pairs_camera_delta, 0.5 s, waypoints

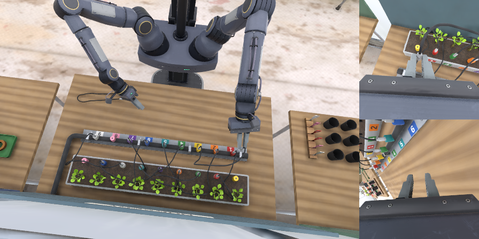R -205 -66 1123, 54 61 58, -62 -18 76, 24. L 252 104 871, 6 89 46, -100 7 -1, 11. Base. Camera 1957, 5 -35 -94

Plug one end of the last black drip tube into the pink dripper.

R: position x=-114 y=-50 z=+32 rotation rx=+30.9 ry=+18.8 rz=+13.2 | L: position x=+12 y=+89 z=+50 rotation rx=-1.8 ry=-3.3 rz=-4.4 grip=-11 | base forward=+0 left=+0 turn_left=+0.0
